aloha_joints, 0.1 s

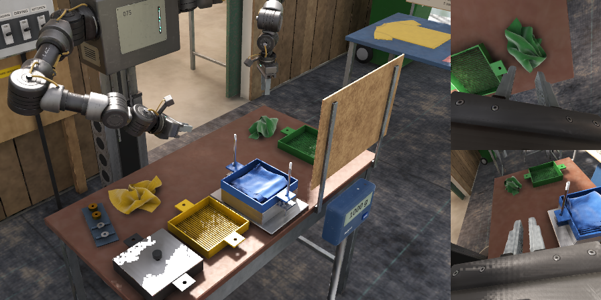R joints 80 52 -102 110 -20 20 63, 491 -126 251, 4 88 -47, 100 -4 0, 12. L joints 103 55 -118 122 -71 -3 32, 425 366 195, 1 1 -100, -84 55 0, 34. Torso joints 832. Base. Camera 1505 -1012 1049, -57 61 -55, 72 69 1
[1.795, 0.952, -2.060, 2.121, -1.246, -0.053, 0.552, 0.31, 1.400, 0.914, -1.784, 1.914, -0.345, 0.357, 1.093, 0.11, 0.832, 0.000, 0.000, 0.000]

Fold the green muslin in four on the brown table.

[1.766, 0.934, -2.052, 2.126, -1.237, -0.075, 0.705, 0.31, 1.400, 0.914, -1.784, 1.915, -0.345, 0.356, 1.093, 0.11, 0.832, 0.000, 0.000, 0.000]
